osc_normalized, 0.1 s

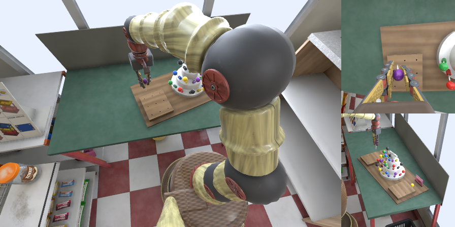R 529 265 163, 4 6 -100, 31 -95 -4, 21. Camera 40 187 717, 47 -5 -88, -11 -99 0

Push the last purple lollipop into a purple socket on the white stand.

[0.020, -0.092, 0.117, 0.039, -0.017, -0.008, 0.83]
